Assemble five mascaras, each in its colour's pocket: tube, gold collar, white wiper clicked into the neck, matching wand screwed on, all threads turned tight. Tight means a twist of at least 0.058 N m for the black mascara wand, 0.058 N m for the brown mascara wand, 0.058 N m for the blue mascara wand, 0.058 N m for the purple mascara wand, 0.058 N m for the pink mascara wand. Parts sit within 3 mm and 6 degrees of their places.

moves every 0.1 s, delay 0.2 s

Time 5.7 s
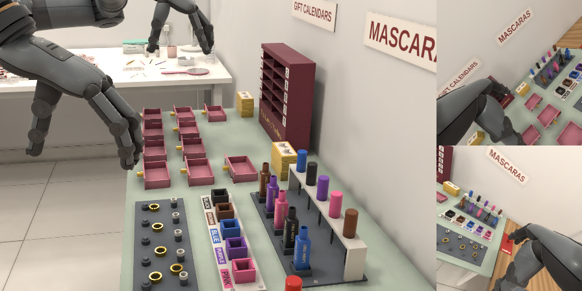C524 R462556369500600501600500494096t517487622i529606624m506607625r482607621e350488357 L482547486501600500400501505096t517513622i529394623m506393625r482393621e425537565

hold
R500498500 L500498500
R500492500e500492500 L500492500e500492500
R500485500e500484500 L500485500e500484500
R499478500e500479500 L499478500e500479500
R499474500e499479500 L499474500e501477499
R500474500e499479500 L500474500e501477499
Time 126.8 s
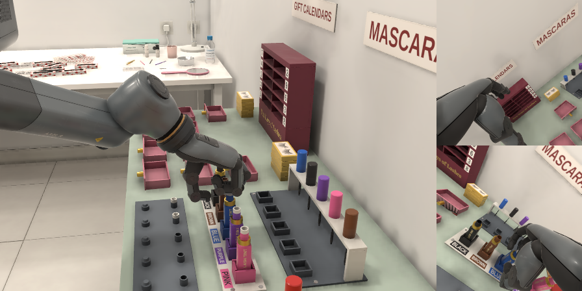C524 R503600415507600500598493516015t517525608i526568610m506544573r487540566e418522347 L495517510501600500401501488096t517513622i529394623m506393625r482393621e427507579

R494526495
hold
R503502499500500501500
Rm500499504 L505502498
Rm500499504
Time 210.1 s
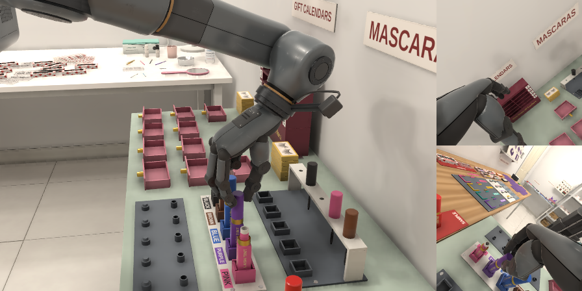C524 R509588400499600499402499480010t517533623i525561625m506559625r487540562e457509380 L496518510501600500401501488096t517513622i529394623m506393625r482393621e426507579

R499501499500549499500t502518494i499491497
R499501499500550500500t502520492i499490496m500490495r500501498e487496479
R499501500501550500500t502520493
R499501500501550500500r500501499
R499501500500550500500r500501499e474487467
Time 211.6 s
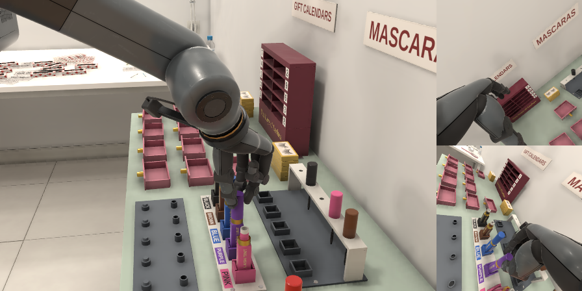C524 R509589399499600499565502576009t516534623i525560624m506559625r486543556e426491351 L496518510501600500401501488096t517513622i529394623m506393625r482393621e426507579

R499501502500520500500
R499501502500520500500e489511492
R499501501500520500500
R500501500500522500500e491516493
R500501501499531500500
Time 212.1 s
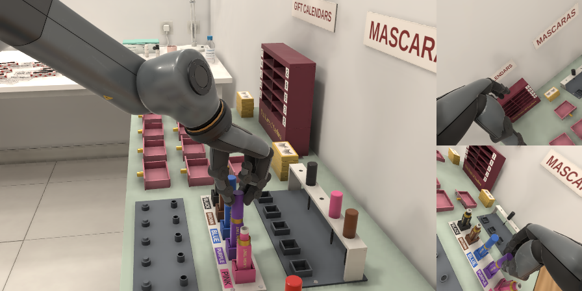C524 R509589399498600499589502545009t516534623i525560624m506559625r486543556e422493348 L496518510501600500401501488096t517513622i529394623m506393625r482393621e426507579

R500501500499541500500
R501501501500544499500
R501500501500540499500
R501500501499531500500
R501500500499523500500t506520493m500489495
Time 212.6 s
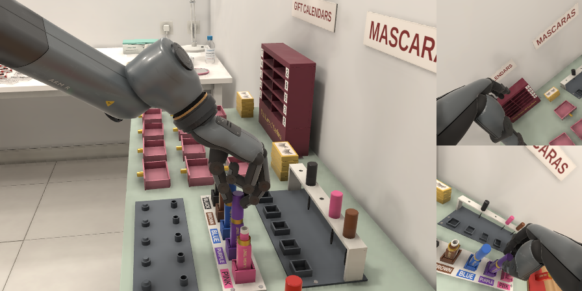C524 R509589400499600500598501478010t514534623i525560624m506559625r486543556e424501348 L496518510501600500401501488096t517513622i529394623m506393625r482393621e426507579

R500500500499513500500
hold
hold
Rt508521493
Rt507517495i499493498m500491496
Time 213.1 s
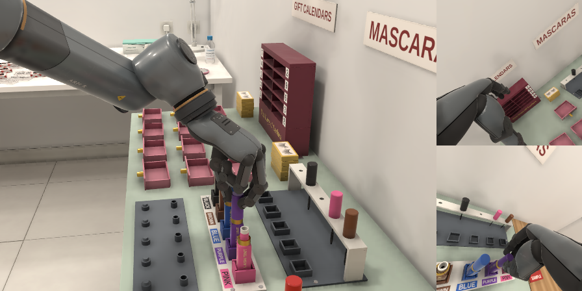C524 R509589400499600499591500458010t514533623i525559624m506560625r486543556e427504350 L496518510501600500401501488096t517513622i529394623m506393625r482393621e426507579

Rt502506498i500498499m500496498
Rt499500500i500501500m500501500
Rt500499500i500501500m500501500
Rt500499500i500502500m500502500
R500500500t501498500i500502500m500502500
Rt501495500i501506500m500506500r500500501
Rt503494500i501508501m500507500r500499505
Ri501505500m500505499r500497506
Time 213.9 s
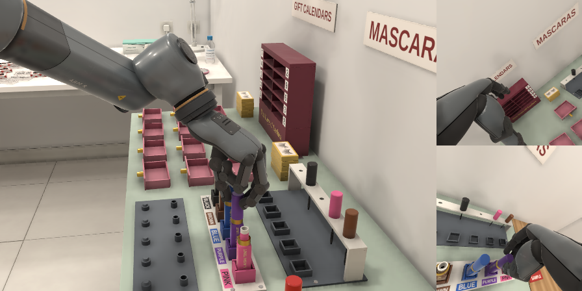C524 R509589400499600499591501458016t513530623i525562624m506563625r486543556e428504350 L496518510501600500401501488096t517513622i529394623m506393625r482393621e426507579

Rt503498500i500502500r500498507
Rr500499505
Rr500500504
R500498500
R500489500500493500500
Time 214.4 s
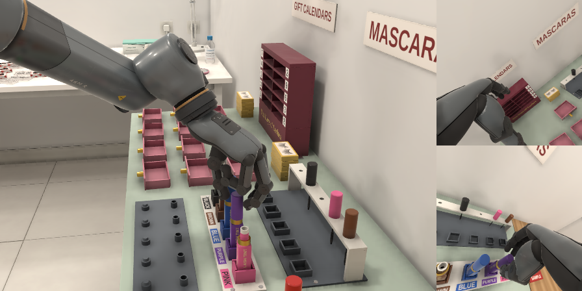C524 R510589400499600499591501458027t516525623i525568624m506569624r487540565e428504350 L496518510501600500401501488096t517513622i529394623m506393625r482393621e426507579

R501479500500486500500
R503469500500482500500
R505463501500482500500
R509462502500482500500
R514462503501482500500
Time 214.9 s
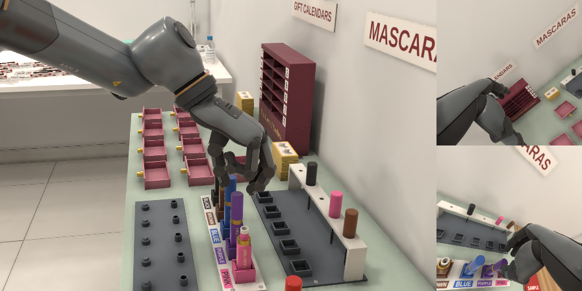C524 R511579400499600499597501478027t517525623i525568624m506569624r487540566e422496348 L496518510501600500401501488096t517513622i529394623m506393625r482393621e426507579

R520466503501482500500
R526471504500482500500
R532479505500481500500
R536488506500481500500
R538501506500482500500
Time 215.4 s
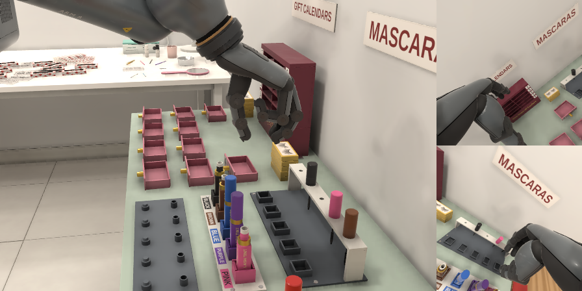C524 R521561402499600500599501512027t517525623i525568624m506569624r487540566e423492349 L496518510501600500401501488096t517513622i529394623m506393625r482393621e426507579

R537511506500482500500
R534519505500482499500
R529525504499482499500
R524531503499481500500
R520534503500481499500
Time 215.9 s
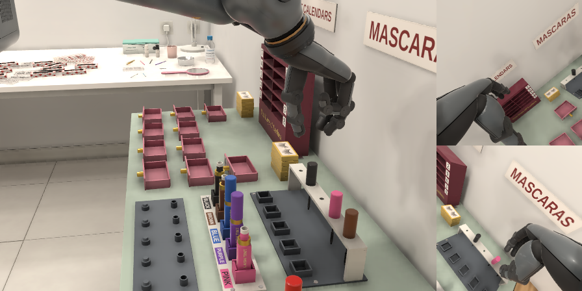C524 R540565405498600500590501545027t517525623i525568624m506569624r487540566e439500358 L496518510501600500401501488096t517513622i529394623m506393625r482393621e426507579

R514535502500482499500
R509534500499482499500e517522521
R505528500499482499500
R502521500500483500500
R500512500500488500500
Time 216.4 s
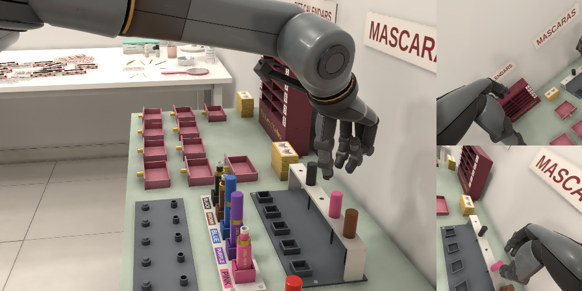C524 R548583406499600500569501573027t517525623i525568624m506569624r487540566e450512370 L496518510501600500401501488096t517513622i529394623m506393625r482393621e426507579

hold
hold
hold
hold
R500506500
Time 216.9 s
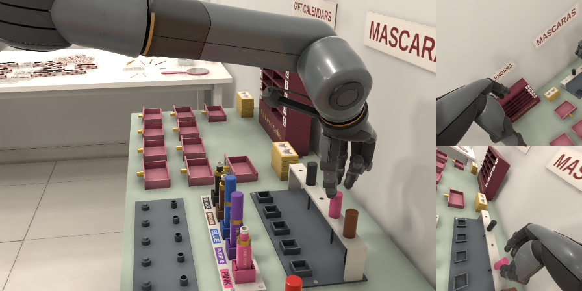C524 R548588407499600500558501581027t517525623i525568624m506569624r487540566e452515373 L496518510501600500401501488096t517513622i529394623m506393625r482393621e426507579

R500512500
R499513500
R500510499
hold
hold
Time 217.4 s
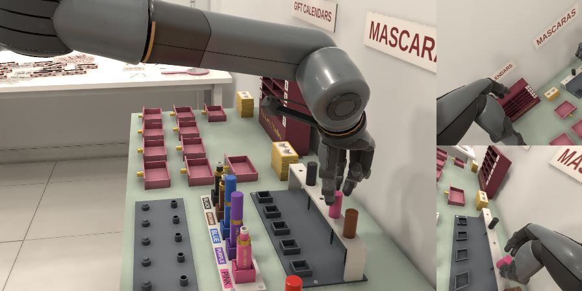C524 R548592406498600500558501581027t517525623i525568624m506569624r487540566e452518375 L496518510501600500401501488096t517513622i529394623m506393625r482393621e426507579

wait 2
Rt500503500i500499500m500498500
Rt500505500i500496500m500496500
Rm500496500
Rt500504500i500496500m500496500
Rt500504500i500496500m500496500
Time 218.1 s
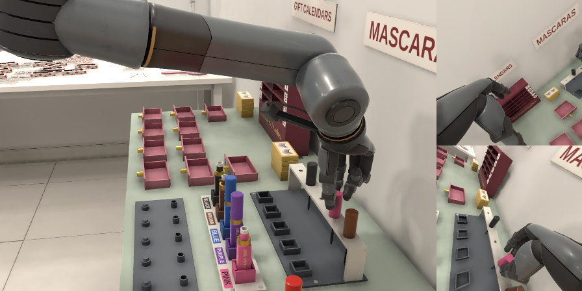C524 R548593406499600500558501581021t517528623i525566624m506566624r487540566e453518375 L496518510501600500401501488096t517513622i529394623m506393625r482393621e426507579

Rt500504500i500496500m500496500
Rt500504500i500496500m500496500
Rt500499500i500496500m500500501
Rt500504499i500499500m500499500
Rt501510497i500498499m500497498r500500498
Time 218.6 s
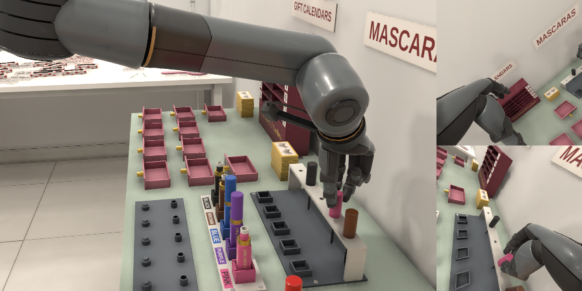C524 R548593406499600500558501581013t517532624i525561625m506561625r487540566e453518375 L496518510501600500401501488096t517513622i529394623m506393625r482393621e426507579

Rt501512496i500497498m500495497r500500497
R500498501t501508497m500496498
R500493502t501508498i500495499m500495499r500500497
R500483502500496500500r500500497
R500473500500492500500t501509498m500495498
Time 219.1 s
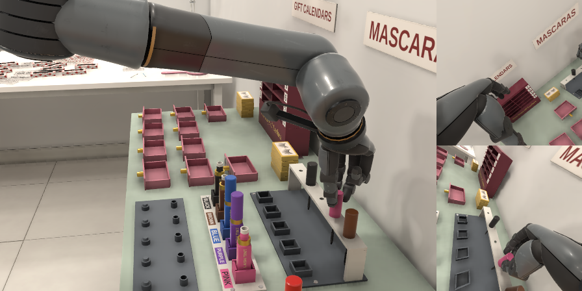C524 R548592407499600500558501581011t517534623i525561624m506561624r487540564e452518375 L496518510501600500401501488096t517513622i529394623m506393625r482393621e426507579

R500465500500491500500r500500497
R497464499500490500500i500495498
R488469494501489500500t501510497r500501497e496484490
R477477487501489500500t501511497i500494498m500495498
R466482481501489500500r500501498
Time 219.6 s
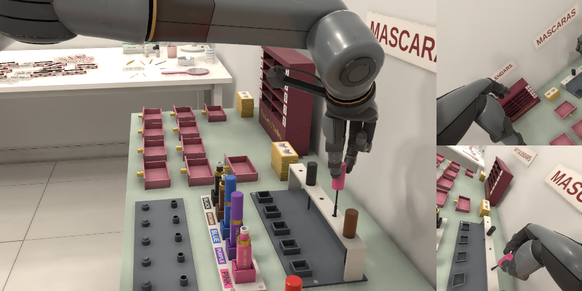C524 R547577407499600500545501589011t517534623i525561624m506561624r487540559e452511373 L496518510501600500401501488096t517513622i529394623m506393625r482393621e426507579

R459486477501489500500t501512496m500494498r500501499
R456489475501488500500r500501499
R455491476501488500500r500501499
R458493478500489501500r500501499e471484478
R461495479500489501500
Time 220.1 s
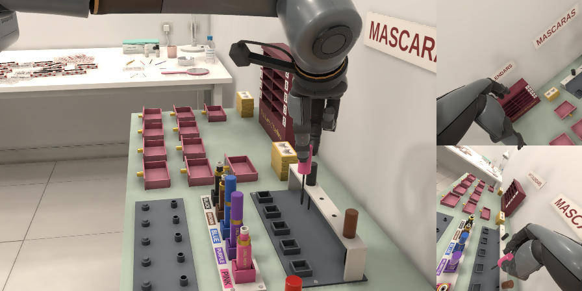C524 R528568395500600501525499597010t517534623i525561624m506561625r487542557e436505356 L496518510501600500401501488096t517513622i529394623m506393625r482393621e426507579

R468497483501488501500
R476501488501489501500
R488501493501493501500
hold
hold
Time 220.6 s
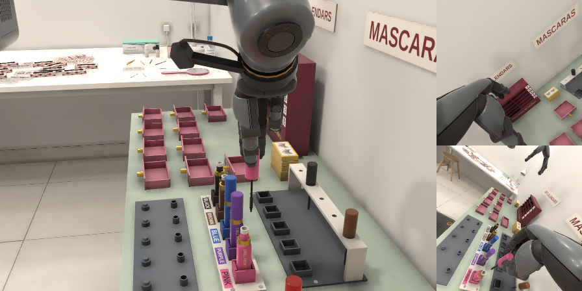C524 R511566387500600503506497600010t517534623i525561624m506561625r486543556e427500350 L496518510501600500401501488096t517513622i529394623m506393625r482393621e426507579

hold
R499506498501500500500
R498512496502500500500
R499512497
R500509499
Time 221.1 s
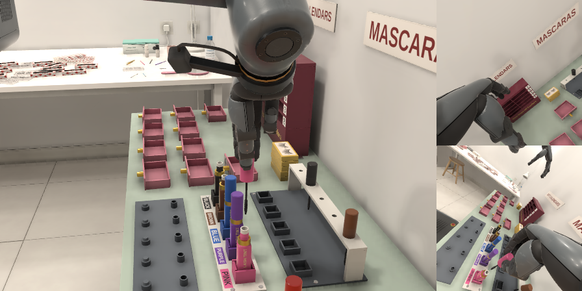C524 R511568386499600504504496600010t517534623i525561624m506561625r486543556e428501350 L496518510501600500401501488096t517513622i529394623m506393625r482393621e426507579

R500508500
R499507500
R499507500
R500508500
R500505500
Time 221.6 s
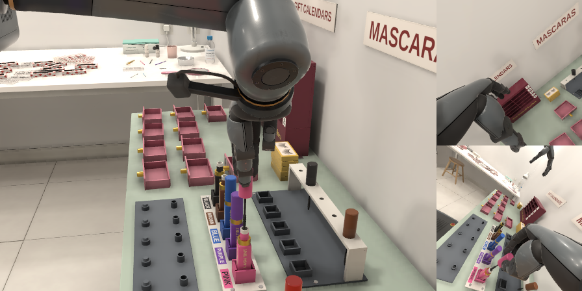C524 R511573385499600505505495600010t517534623i525561624m506561625r486543556e428503350 L496518510501600500401501488096t517513622i529394623m506393625r482393621e426507579

hold
hold
hold
hold
R500504500500492500500
R501509500500484500500
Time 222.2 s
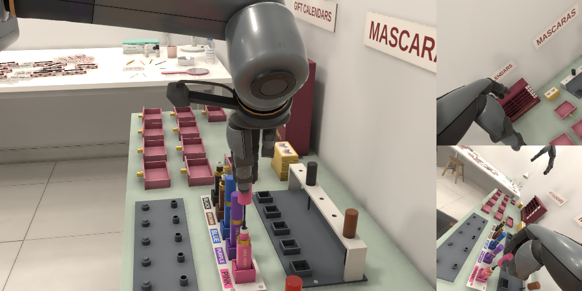C524 R510575385499600505505495600010t517534623i525561624m506561625r486543556e428504351 L496518510501600500401501488096t517513622i529394623m506393625r482393621e426507579

R501511500500481500500
R501510500500482500500
R500509500499482500500
R500509500499481500500
R500509500499481500500e516506515
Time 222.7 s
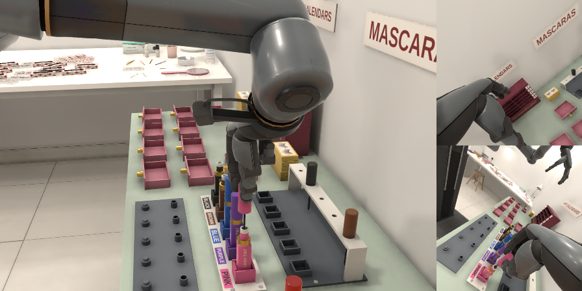C524 R511579385498600505476495597010t517534623i525561624m506561625r486543556e437510356 L496518510501600500401501488096t517513622i529394623m506393625r482393621e426507579

R501510500499482499500
R501510500499482499500
R500510501499481500500
R500508501499481500500
R500508501499481499500
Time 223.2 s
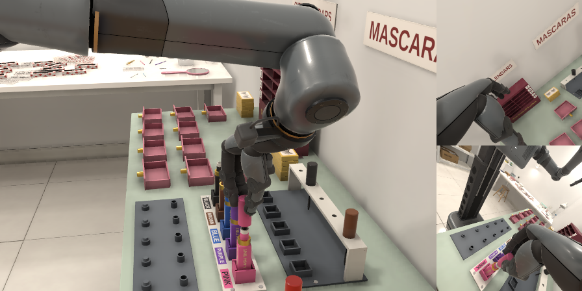C524 R511585385498600503444496583010t517534623i525561624m506561625r486543556e445515364 L496518510501600500401501488096t517513622i529394623m506393625r482393621e426507579

R500506500498481499500
R500505500498483499500
R500505500499490499500
R499505500
R499503500500506500500
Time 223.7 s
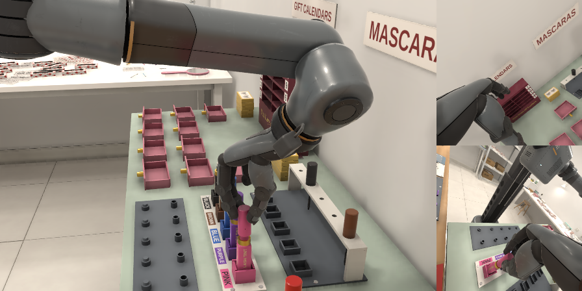C524 R511588386499600501420499560010t517534623i525561624m506561625r486543556e449517370 L496518510501600500401501488096t517513622i529394623m506393625r482393621e426507579

R499503500500515500500i499493498
R499503499500526500500e487495483
R499503500500535500500
R499503500500543501500
R499503500500549501500
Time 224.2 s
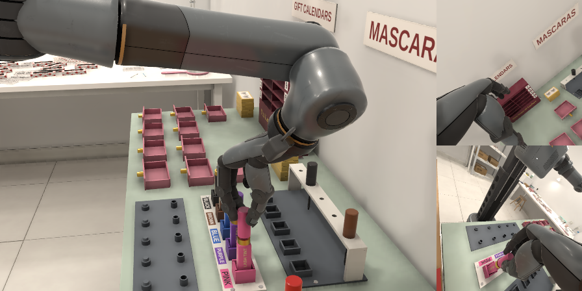C524 R511589386499600500438500578010t517534623i525560624m506561624r486543556e444515363 L496518510501600500401501488096t517513622i529394623m506393625r482393621e426507579

R499503500500552500500e462481468
R499503501500553500500
R499503501501552500500
R499503501501550500500
R499503501501541500500e479475491
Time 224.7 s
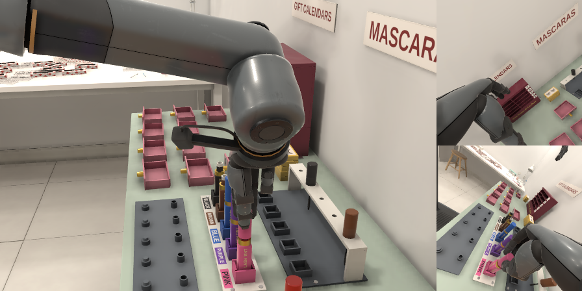C524 R511589386499600499523501597010t517534623i525560624m506561624r486543556e426506349 L496518510501600500401501488096t517513622i529394623m506393625r482393621e426507579

R499503501501532500500
R500503500501528500500
R500503500501527500500
R499503501501526500500
R499502502501525500500
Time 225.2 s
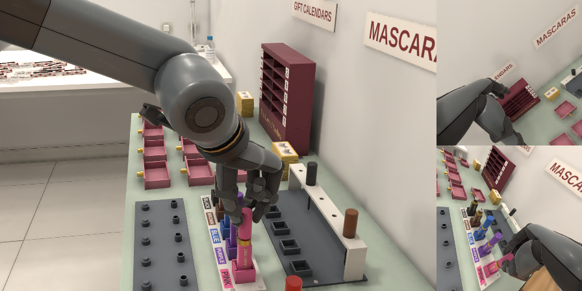C524 R511589386498600500578501562010t516534623i525560624m506561624r486543556e418497346 L496518510501600500401501488096t517513622i529394623m506393625r482393621e426507579

R499503502501525500500
R500503502501525500500
R500503501500531501500e500506499
R500503500500541501500
R501503501500547500500
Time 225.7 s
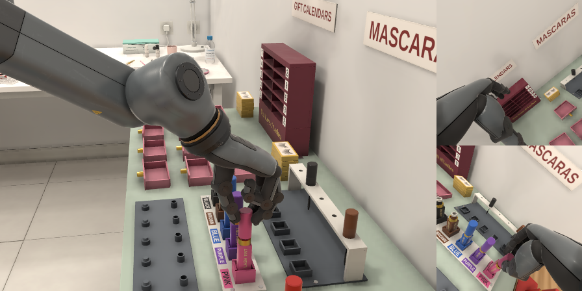C524 R511589386499600500598501520010t516534623i525560624m506561624r486543556e416499345 L496518510501600500401501488096t517513622i529394623m506393625r482393621e426507579

R501503501500551500500
R501503500500552500500
R501502500500552500500e529524515
R500503500500552500500
R501503500500553501500
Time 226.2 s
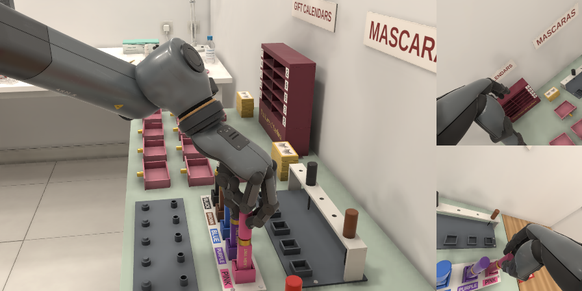C524 R512589386499600501577501437010t516534623i525560624m506561624r486543556e426509349 L496518510501600500401501488096t517513622i529394623m506393625r482393621e426507579

R500502500500548501500e531521525
R499502500499542501500
R499502500499530501500
R499502501500514500500
R499502500500504500500
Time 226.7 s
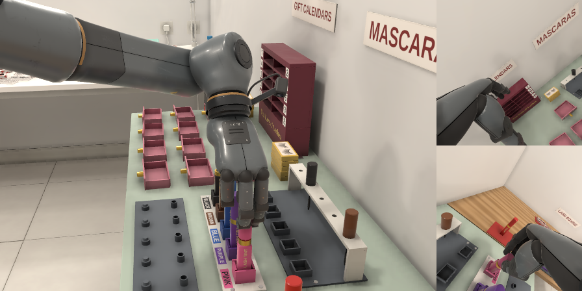C524 R512589386499600500503501400010t516534623i525560624m506561624r486543556e439519360 L496518510501600500401501488096t517513622i529394623m506393625r482393621e426507579

hold
hold
hold
R500500501500503500500t501506499i500497499m500498499
R499499500500505500500t500499500i500499500m500499500
